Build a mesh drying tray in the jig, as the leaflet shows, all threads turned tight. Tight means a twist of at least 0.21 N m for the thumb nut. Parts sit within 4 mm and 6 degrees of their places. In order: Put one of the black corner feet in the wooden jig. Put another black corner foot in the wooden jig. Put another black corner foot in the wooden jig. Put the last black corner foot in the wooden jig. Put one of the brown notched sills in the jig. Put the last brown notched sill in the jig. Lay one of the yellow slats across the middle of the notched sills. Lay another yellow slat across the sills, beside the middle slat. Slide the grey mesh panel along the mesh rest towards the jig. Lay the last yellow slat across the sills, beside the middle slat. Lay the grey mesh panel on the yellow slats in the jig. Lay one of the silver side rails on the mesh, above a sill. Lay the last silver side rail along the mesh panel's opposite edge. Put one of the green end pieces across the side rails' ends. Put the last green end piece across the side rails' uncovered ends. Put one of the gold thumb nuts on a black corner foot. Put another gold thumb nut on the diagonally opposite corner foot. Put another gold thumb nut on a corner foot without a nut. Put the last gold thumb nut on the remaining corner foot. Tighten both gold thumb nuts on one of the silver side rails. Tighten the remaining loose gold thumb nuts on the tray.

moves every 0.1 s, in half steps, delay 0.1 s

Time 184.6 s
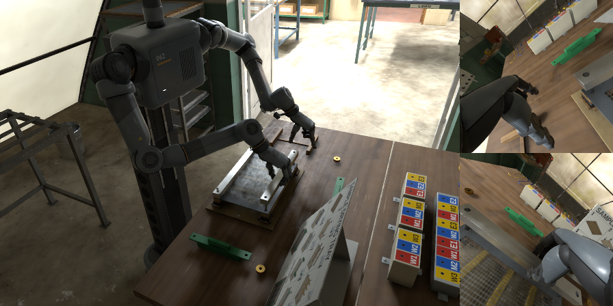C535 R529691489501600501591499459022t517527624i525565625m506565624r486564621e421648467 L563695551501600499407501537063t517509623i528403626m506456575r487459566e503613637

R505502497
R505502497
R502502499
R498502501
R496504502
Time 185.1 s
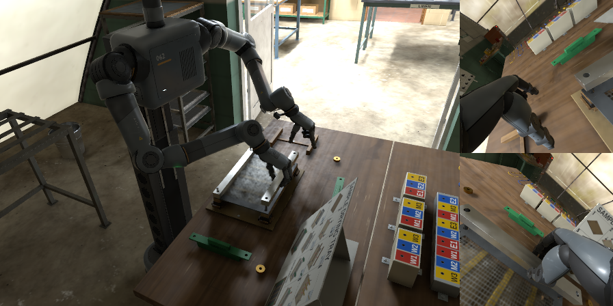C535 R529692489501600501591499459022t517527623i525565625m506565624r486564621e421648467 L563695551501600499407501537063t517509623i528403626m506456575r487459566e503613637

R498506501
R501506502
R502506504
R499504503
R494502501
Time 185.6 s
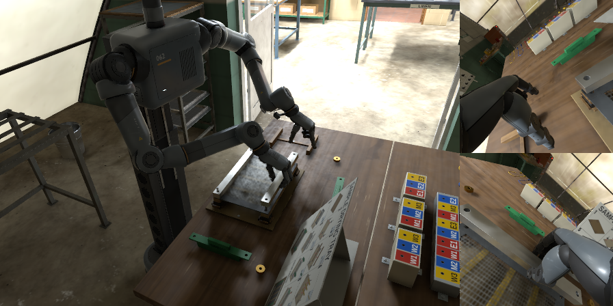C535 R529693489501600501591499459022t517527623i525565625m506565624r486564621e421648467 L563695551501600499407501537063t517509623i528403626m506456575r487459566e503613637

R495502498
R499502494
R502502495
R505504497
R505504502
